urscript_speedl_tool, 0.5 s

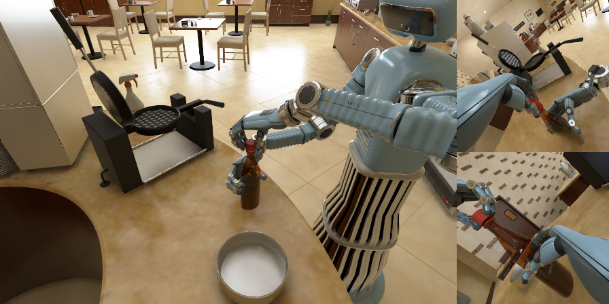R 62 589 627, 50 0 -87, -87 0 -50, 69, tips 16 45 128, 25 130 127, 6 131 128, -11 132 123, -28 130 107. L 61 438 624, 0 100 -1, 86 -1 -52, 23, tips 16 -74 127, 26 -113 127, 7 -114 127, -11 -107 122, -27 -110 106. Camera 704, -2 60 80, 100 3 0

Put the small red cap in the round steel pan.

speedl(in_tool([0.000, 0.000, -0.001, 0.00, 0.00, 0.00]), a=5) # right
rq_move(128) # right
set_thumb([0.000, 0.000, 0.000]) # right
set_index([0.000, 0.000, 0.000]) # right
set_middle([0.000, 0.000, 0.000]) # right
set_ring([0.000, 0.000, 0.000]) # right
set_little([0.000, 0.000, 0.000]) # right
speedl(in_tool([0.003, -0.005, -0.003, 0.00, 0.02, -1.64]), a=5) # left
rq_move(237) # left
set_thumb([0.000, 0.000, 0.000]) # left
set_index([0.000, 0.000, 0.000]) # left
set_middle([0.000, 0.000, 0.000]) # left
set_ring([0.000, 0.000, 0.000]) # left
set_little([0.000, 0.000, 0.000]) # left
